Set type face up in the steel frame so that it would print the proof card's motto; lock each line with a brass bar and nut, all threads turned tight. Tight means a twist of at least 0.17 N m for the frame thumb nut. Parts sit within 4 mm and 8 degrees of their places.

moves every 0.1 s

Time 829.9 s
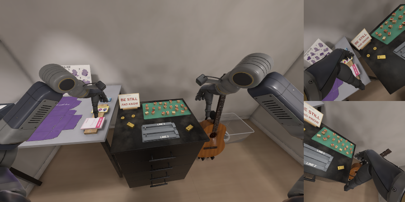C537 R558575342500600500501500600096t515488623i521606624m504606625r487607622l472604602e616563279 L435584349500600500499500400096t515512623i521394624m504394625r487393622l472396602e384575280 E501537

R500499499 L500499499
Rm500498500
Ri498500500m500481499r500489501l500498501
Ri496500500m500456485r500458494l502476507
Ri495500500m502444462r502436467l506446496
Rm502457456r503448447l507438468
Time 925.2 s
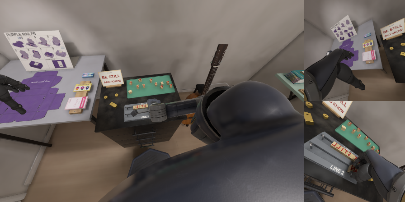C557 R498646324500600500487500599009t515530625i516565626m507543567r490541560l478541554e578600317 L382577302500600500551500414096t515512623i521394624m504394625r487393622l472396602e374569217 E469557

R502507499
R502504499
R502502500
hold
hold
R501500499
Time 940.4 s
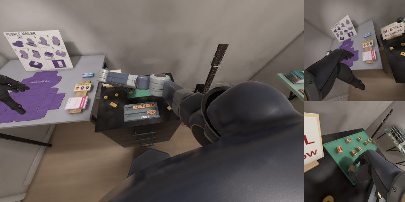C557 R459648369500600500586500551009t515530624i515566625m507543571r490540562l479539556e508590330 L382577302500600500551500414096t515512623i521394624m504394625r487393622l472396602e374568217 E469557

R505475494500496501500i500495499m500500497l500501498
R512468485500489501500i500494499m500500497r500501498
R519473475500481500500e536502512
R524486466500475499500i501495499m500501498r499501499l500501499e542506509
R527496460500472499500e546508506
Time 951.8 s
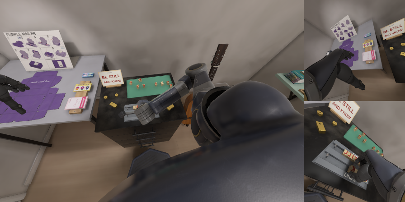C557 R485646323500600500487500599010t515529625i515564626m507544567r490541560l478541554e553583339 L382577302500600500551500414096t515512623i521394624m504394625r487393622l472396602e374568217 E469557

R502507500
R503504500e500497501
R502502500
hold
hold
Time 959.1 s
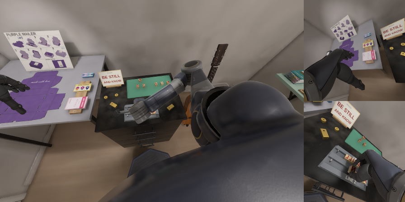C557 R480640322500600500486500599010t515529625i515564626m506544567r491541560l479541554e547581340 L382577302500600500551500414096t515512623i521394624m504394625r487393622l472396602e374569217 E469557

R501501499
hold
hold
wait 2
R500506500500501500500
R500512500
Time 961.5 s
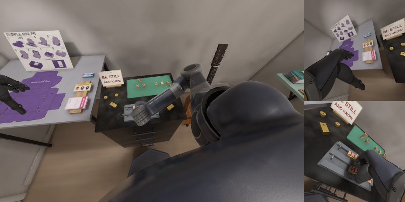C557 R481648322500600500487500599018t515523625i515570626m506543569r491541561l479540555e547585339 L382577302500600500551500414096t515512623i521394624m504394625r487393622l472396602e374569217 E469557

Rm500500505r499500502l500500502
Rm500500502l500500502
R501495499i500499500m500500502r500500502e498495502
R501487499r500500502l500500502e499492504
R505480505m500500502r500500502
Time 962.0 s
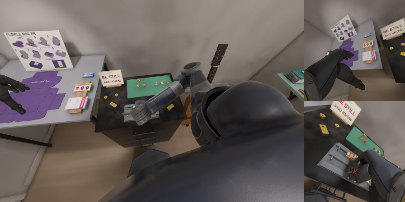C557 R481644322500600500487500599018t515524625i515569625m506543573r490541564l478540558e547583340 L382577302500600500551500414096t515512623i521394624m504394625r487393622l472396602e374568217 E469557

R514476514r500500502
R524479524500501500500l500500501
R531489531r500499501e549473494
R535496536500501500500e552474487
R536500537500501500500l501499501e551478481
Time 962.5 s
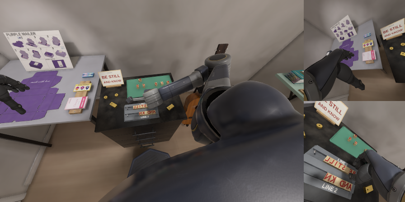C557 R495637338500600500489500599018t515524625i515569625m507543574r490540566l478540559e568571337 L382577302500600500551500414096t515512623i521394624m504394625r487393622l472396602e374568217 E469557

R535501537500501500500e545478479
R535501536500501500500e538478478
R535501536500502500500e532481478
R535502536e526484479
R534502537e522484481
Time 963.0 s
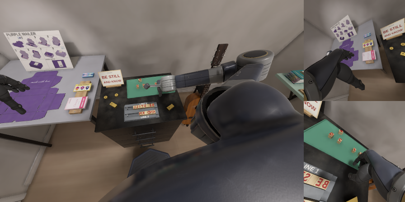C557 R514638359500600499491501600018t515524625i515569625m507543574r490540566l479539560e589559325 L382577302500600500551500414096t515512623i521394624m504394625r487393622l472396602e374568217 E469557

R534501537501501500500e518486483
R535501536501502500500e513488486
R535503536e510489489
R532504534e506492493
R527506529500501500500e504497496
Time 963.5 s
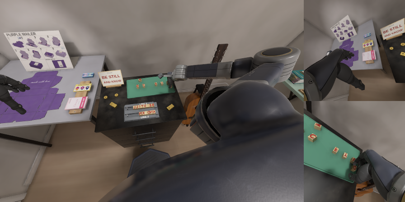C557 R532641379500600500493500600018t515524625i515569625m507543574r490540566l479539560e596553318 L382577302500600500551500414096t515512623i521394624m504394625r487393622l472396602e374569217 E469557

R521507521e501501499
R513507513e499503501
R507505506e498503502
R502503501
hold
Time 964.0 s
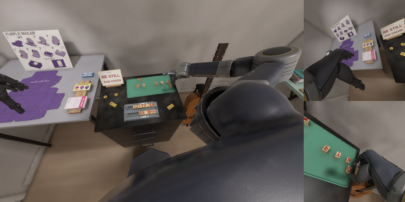C557 R538643384500600500494500600018t515524625i515569625m507543574r490540566l479539560e596553317 L382575302500600500551500414096t515512623i521394624m504394625r487393622l472396602e374568217 E469557

R500500499
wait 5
R499499498
hold
hold
hold
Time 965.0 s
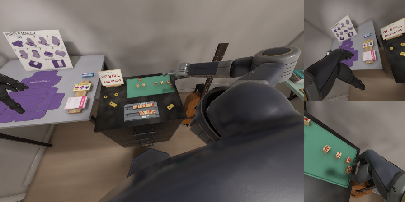C557 R537643384500600500494500600018t515524625i515569625m507543574r490540566l479539560e596553318 L382576302500600500551500414096t515512623i521394624m504394625r487393622l472396602e374568217 E469557

R500505499
R499511499500501501500
R499513499
R500512499
R500507499
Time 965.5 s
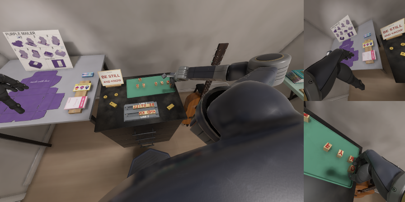C557 R537649384499600499495501600018t515524625i515569625m507543574r490540566l479539560e596558318 L382576302500600500551500414096t515512623i521394624m504394625r487393622l472396602e374568217 E469557

hold
hold
Rt500506500i500496500
Rt500507500i500495500
Rt500507500
Rt500506499i500495500
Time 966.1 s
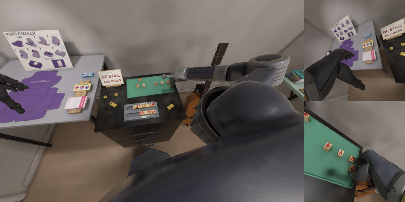C557 R537649384499600500495500600010t515529625i515566626m507543574r490540566l479539560e596559318 L382576302500600500551500414096t515512623i521394624m504394625r487393622l472396602e374568217 E469557

Rt500504499i500497499
Rt500506498i500494498m500500497r500500498l500500498
R501498499r500500497
R501490499t501507498i501492498m500500497l501500497
R499481497i501493499m500500497r500500497e501484499
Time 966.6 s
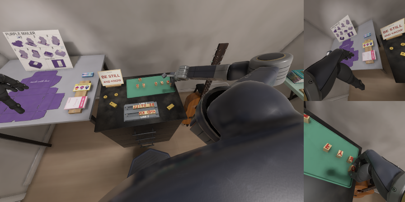C557 R537646384499600500494500600009t515530624i515565625m507544571r490540563l479539557e596557318 L382576302500600500551500414096t515512623i521394624m504394625r487393622l472396602e374568217 E469557

R492473490m500500497r500500497l501501497e499479500
R483470482501499500500e498481500
R473478472t500507498m500500497r500501498e496491503
R466488465500499499500l500501499e493501509
R463495462499498500500e488507514
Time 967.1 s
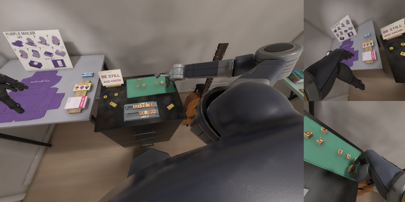C557 R524635371500600500493500600009t515530624i515565626m507544567r490541560l479540554e595551319 L382575302500600500551500414096t515512623i521394624m504394625r487393622l472396602e374568218 E469557

R463499462r500501499e485512517
R464500462500499500500e480517520
R464501461500498500500e476517523
R464501462500498500500e470518524
R464501462e465518526
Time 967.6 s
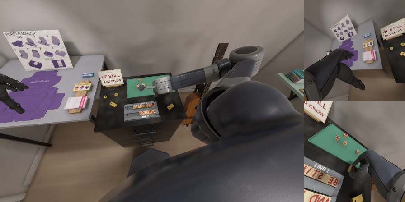C557 R504635350500600500490500600009t515530624i515565626m507544567r490541560l479541554e584559330 L382575302500600500551500414096t515512623i521394624m504394625r487393622l472396602e374568217 E469557

R463501461500498500500e458521525
R463501462e452520524
R464501462e447523520
R465502462500499500500e445523515
R468503465500498500500e448521509
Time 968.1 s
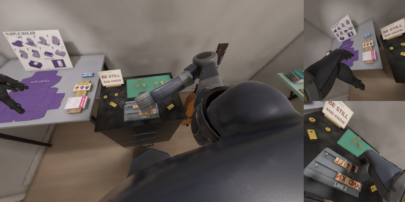C557 R484636329500600501487499599009t515530624i515565626m507544567r490541560l479541554e557571341 L382576302500600500551500414096t515512623i521394624m504394625r487393622l472396602e374568217 E469557

R473504471e454518504
R481505479499499500500e468513501
R489505487
R495504494
R499503498
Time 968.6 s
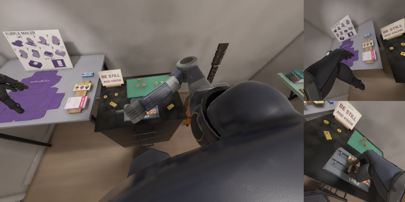C557 R476639321500600500486500599009t515530624i515565626m507544567r490541560l479541554e541577342 L382575302500600500551500414096t515512623i521394624m504394625r487393622l472396602e374568217 E469557

R501501499
hold
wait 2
Rt500506499i501492498r499501499l500500499
hold
hold
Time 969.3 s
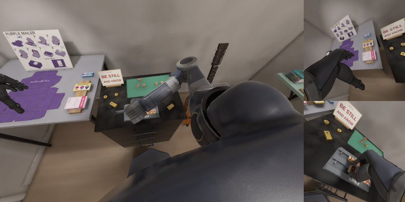C557 R476639321500600500486500599009t515530625i515565626m507544567r490542559l478541553e541578342 L382575302500600500551500414096t515512623i521394624m504394625r487393622l472396602e374568217 E469557

hold
hold
R501500500
R502500500
hold
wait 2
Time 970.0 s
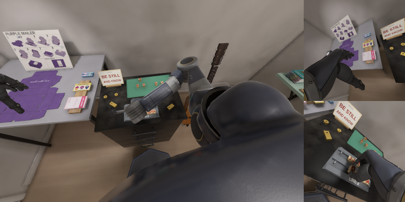C557 R476639321500600500486500599009t515530625i515564626m507544567r490542559l478541553e541578342 L382575302500600500551500414096t515512623i521394624m504394625r487393622l472396602e374568217 E469557

R500506500
R500511500
R501513499
R501512499
R501510500
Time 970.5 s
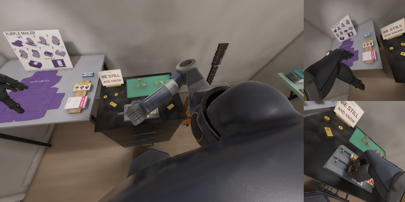C557 R476645321500600500486500599009t515530625i515564626m507544567r490542559l478541553e541580341 L382575302500600500551500414096t515512623i521394624m504394625r487393622l472396602e374568217 E469557

R502507500
R503504499e499498500
R503502499
hold
R501500500
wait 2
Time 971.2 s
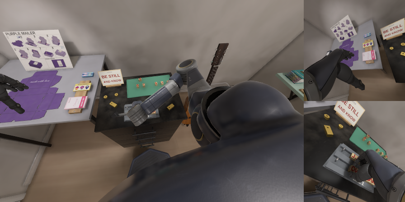C557 R477647322500600500486500599010t515529625i515565626m507544567r490542559l478541553e541580341 L382576302500600500551500414096t515512623i521394624m504394625r487393622l472396602e374568217 E469557

Rt500505499i501495499
Rt500502500i500498500
Rt500499500i500501500
Rt500498500i500502500
Rt500497500i500503500
Rt500496500i500504500
Rm500500502r500500502l500500502
Rm500499504l500500503
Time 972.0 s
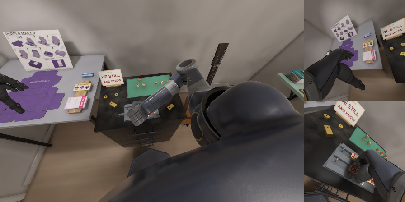C557 R477647322500600500486500599017t515525625i515569626m507544568r490542560l478541554e541580341 L382576302500600500551500414096t515512623i521394624m504394625r487393622l472396602e374568217 E469557

Rm500500506
Rm500500502r500500502l501498503
R501498499m499500502r500500502l501498503
R501490499m499500502l501499503
R501481502501501500500r500500502
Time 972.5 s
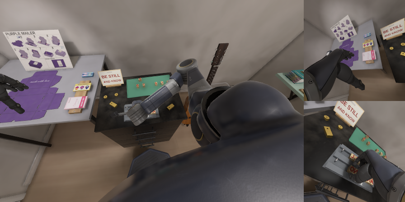C557 R477644321500600500486500599017t515524625i515570626m506543573r490542563l479539559e542580341 L382576302500600500551500414096t515512623i521394624m504394625r487393622l472396602e374568217 E469557

R501477515501507501500r500500502
R500477529500513502500l500500501
R500485541500518502500r500499501e511492502
R500494549500521503500r500499501e509494501
R500499553500523503500e504501499
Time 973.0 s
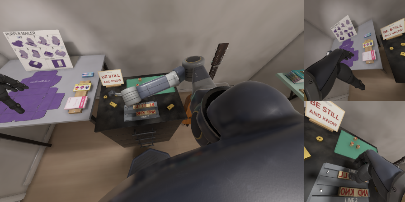C557 R476636342496600501517500599017t515524625i515570626m506543573r490541565l478539560e546576342 L382576302500600500551500414096t515512623i521394624m504394625r487393622l472396602e374568217 E469557

R500501552501523503500r500499501e499503499
R500502551502523503500e494503500
R500502551502523503500e489503500
R500501552502523503500e485503500
R500502552502523503500e480500501
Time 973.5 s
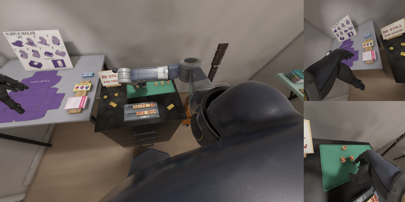C557 R476638371492600505558500582017t515524625i515570626m506543573r490540566l478539560e542578342 L382576302500600500551500414096t515512623i521394624m504394625r487393622l472396602e374568217 E469557

R499503551502522502500
R499503550503522502500
R500504546503520502500
R500506539503517501500
R500507527502512501500
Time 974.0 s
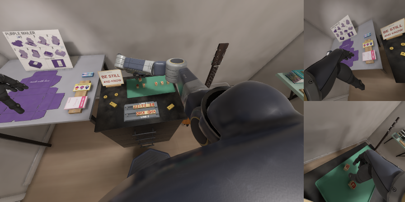C557 R475640396493599511584500555017t515524625i515570626m506543573r490540566l479539560e527578340 L382575302500600500551500414096t515512623i521394624m504394625r487393622l472396602e374568217 E469557

R500507515502507501500
R501505506
R501502501501501500500
R501501500
hold
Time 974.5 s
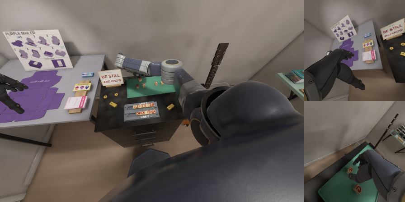C557 R475643399493599513586500551017t515524625i515570626m506543573r490540566l479539560e522578339 L382575302500600500551500414096t515512623i521394624m504394625r487393622l472396602e374568217 E469557

hold
hold
R502505499
R503511500500499500500e496502499
R502513500
R501511499
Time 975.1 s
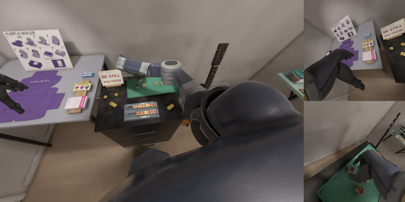C557 R475647400493599513586500552017t515524625i515570626m506543573r490540566l479539560e521579339 L382576302500600500551500414096t515512623i521394624m504394625r487393622l472396602e374568217 E469557

R501506499
hold
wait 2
R501500499
Rt500507500i500493500
hold
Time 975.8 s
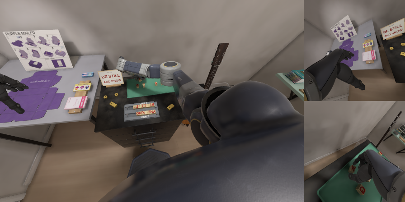C557 R475649400493599513586500552016t515525625i515569626m506543573r490540566l479539560e521580338 L382576302500600500551500414096t515512623i521394624m504394625r487393622l472396602e374568217 E469557

Rt500507499i500493499
Rt500502499
Rt501506498i501493498r500500499l500500499
Rt501507498i501492498m500500497r500500497l501500497
R501494499
R501485499m500500497r500500497
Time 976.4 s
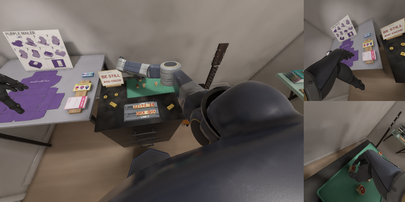C557 R475648399493599513585500552009t515529624i515564625m506543571r490540564l479539557e521580339 L382576302500600500551500414096t515512623i521394624m504394625r487393622l472396602e374568217 E469557

R501475493500497500500m500500497r500500497l500500498
R500469480500492500500m500500497l500500498
R500473467500486500500e532491507
R500484455500481500500m500501498r500501498l500501498e533495505
R500494447499478500500e533502501
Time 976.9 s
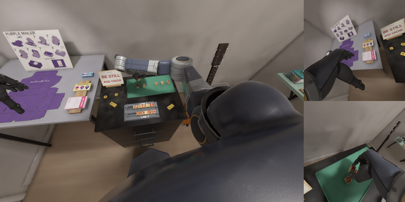C557 R474635386490599512574499568009t515529624i515564625m506543568r490540560l479539555e535576342 L382576302500600500551500414096t515512623i521394624m504394625r487393622l472396602e374568217 E469557

R499499445499477500500e528505499
R498501445500477500500e522502499
R498502445499477500500
R498501446499477500500
R499501446499477500500e511500499
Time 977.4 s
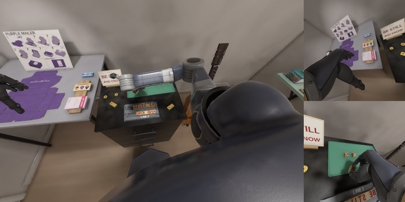C557 R473635356486599506538499593010t515529624i515564625m506544567r490541559l478540554e547578341 L382576302500600500551500414096t515512623i521394624m504394625r487393622l472396602e374568217 E469557

R499501445500477500500e505498500
R498502446500477500500e501500500
R498503449499478500500e497502499
R498504454499480500500e495502500
R499505463499484500500e494502500
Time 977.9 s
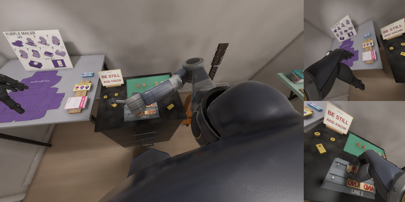C557 R472637328485599500497500600010t515529624i515564625m506544567r490541559l478540554e547578341 L382576302500600500551500414096t515512623i521394624m504394625r487393622l472396602e374568217 E469557

R500505475500490500500e495502500
R500504486500494500500
R501504494
R501502498
R501501500
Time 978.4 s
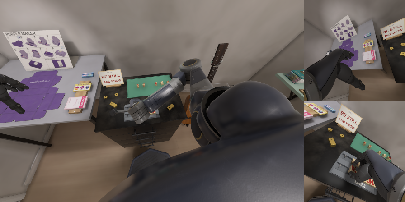C557 R472639320485599498486500599010t515529624i515564625m506544567r490541559l478540554e545579341 L382576302500600500551500414096t515512623i521394624m504394625r487393622l472396602e374568217 E469557

hold
hold
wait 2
Re504509497
Re510523491
Re513533485
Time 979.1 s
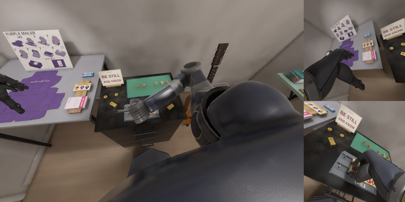C557 R472639321485599498486500599010t515529624i515564625m506544567r490541559l478540554e547584339 L382576302500600500551500414096t515512623i521394624m504394625r487393622l472396602e374568217 E469557

Re513536482
Re511535479
Re510534477
Re508533475
Re506531473
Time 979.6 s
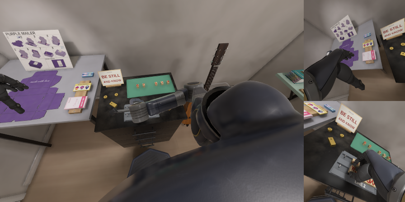C557 R472639321485599498486500599010t515529624i515564625m506544567r490541559l478540554e553603327 L382576302500600500551500414096t515512623i521394624m504394625r487393622l472396602e374568217 E469557

Re505529471
Re503528470
Re501522475
hold
hold
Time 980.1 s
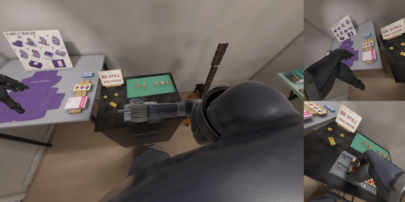C557 R472639321485599498486500599010t515529624i515564625m506544567r490541559l478540554e554615315 L382576302500600500551500414096t515512623i521394624m504394625r487393622l472396602e374568218 E469557

hold
R501505499
R500510498500501500500
R501512498
R501512499
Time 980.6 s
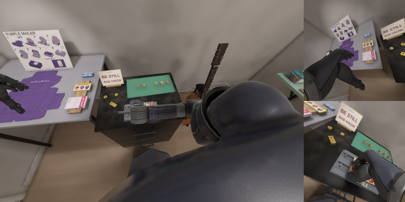C557 R471643320485599498487500599010t515529624i515564625m506544567r490541559l478540554e555616313 L382576302500600500551500414096t515512623i521394624m504394625r487393622l472396602e374568217 E469557

R502510500
R502507500
R503504500
R503502499
R503501499
